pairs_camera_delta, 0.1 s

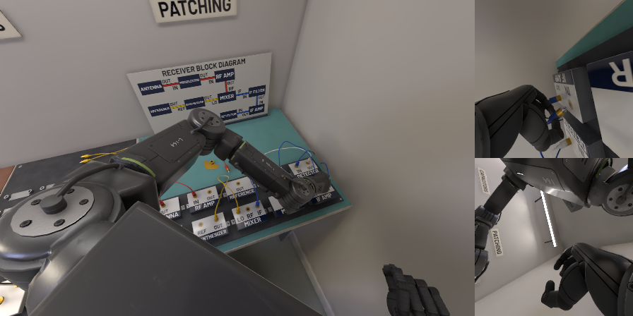R 272 189 309, 7 -84 53, -42 -51 -75, 12, tips 14 22 90, 14 57 91, 5 36 63, -8 34 55, -18 33 50. L 274 74 619, 16 -30 94, -98 -16 12, 1, tips 14 -29 89, 16 -47 91, 6 -37 53, -8 -36 47, -18 -35 43. Base. Head 29 53. Camera 1447, 0 -60 -80

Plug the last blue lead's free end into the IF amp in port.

R: position x=+0 y=+0 z=+0 thumb thumb_x=+0 thumb_y=-1 thumb_z=+0 index index_x=+0 index_y=+0 index_z=+0 middle middle_x=+0 middle_y=+0 middle_z=+0 ring ring_x=+0 ring_y=+0 ring_z=-1 little little_x=+0 little_y=+0 little_z=-1 | L: position x=-1 y=+5 z=+4 grip=-1 thumb thumb_x=+3 thumb_y=-14 thumb_z=-7 index index_x=+3 index_y=+13 index_z=-8 middle middle_x=+0 middle_y=+0 middle_z=+0 ring ring_x=+0 ring_y=+0 ring_z=+0 little little_x=+0 little_y=+0 little_z=+0 | base forward=+0 left=+0 turn_left=+0.0
